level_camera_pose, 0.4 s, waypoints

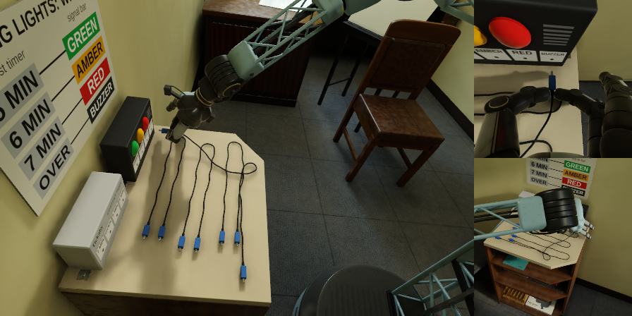R -148 585 671, -56 82 11, 8 -7 99, 5, tips 0 -17 157, 30 94 177, 0 12 160, -30 95 176. Camera 628, 8 71 70, 99 -11 0
R463646418444582511508493599005t500500500i500500500m500500500r500500500

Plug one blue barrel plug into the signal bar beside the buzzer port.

R463646418443582511508492599000t500505497m500495498r500499500
